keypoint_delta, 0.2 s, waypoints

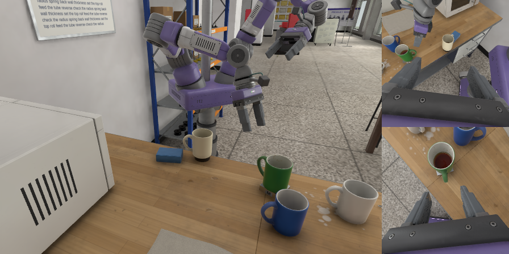R 204 324 671, 24 92 -32, -80 0 -60, 60. L 335 138 905, -69 63 -36, -40 8 91, 94. Camera 522, 0 44 90, 100 0 0

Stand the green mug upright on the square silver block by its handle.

done
